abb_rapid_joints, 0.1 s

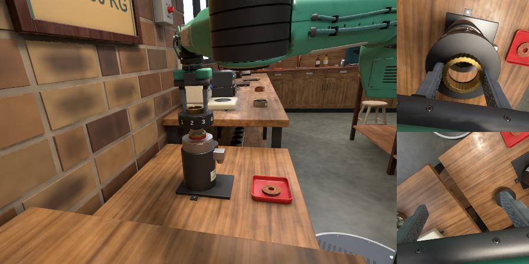R joints 107 17 -79 110 111 -99 96, 423 20 467, 0 0 -100, 0 100 0, 110. L joints 80 65 -78 108 87 -94 155, 546 376 284, 1 0 -100, -92 -39 0, 58. Torso joints 696. Camera 119 901 429, 59 -74 -32, -79 -61 -6
T_ROB_R: MoveAbsJ [107.2,16.8,-79.3,110.0,111.0,-98.6,96.3], vmax, fine, tool0;
T_ROB_R: g_MoveTo 110.0;
T_ROB_L: MoveAbsJ [80.1,65.3,-77.8,107.7,86.7,-94.0,154.8], vmax, fine, tool0;
T_ROB_L: g_MoveTo 58.0;
Set_torso [695.9];

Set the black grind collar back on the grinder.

T_ROB_L: MoveAbsJ [79.9,65.3,-77.9,107.8,86.6,-93.8,154.9], vmax, fine, tool0;
T_ROB_L: g_MoveTo 48.2;
